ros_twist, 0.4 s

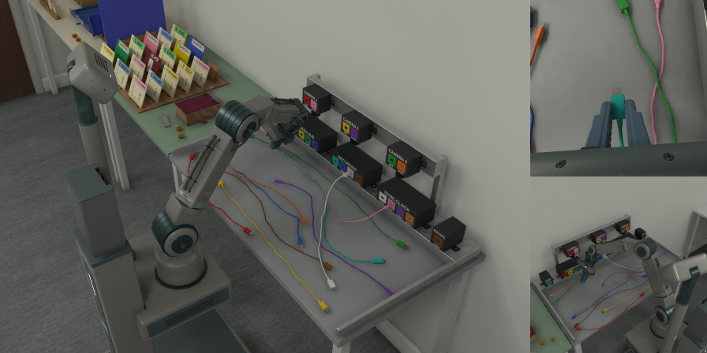R 575 243 74, -3 49 -87, 100 7 0, 14. Base. Camera -366 -1210 1279, 41 67 -62, 84 -54 -2

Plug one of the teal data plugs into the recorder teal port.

twist: {linear: {x: 0.016, y: -0.063, z: 0.075}, angular: {x: -0.01, y: 0.00, z: -0.70}}
gripper: {position: 0.000}
cmd_vel: {linear: {x: 0.000, y: 0.000}, angular: {z: 0.000}}
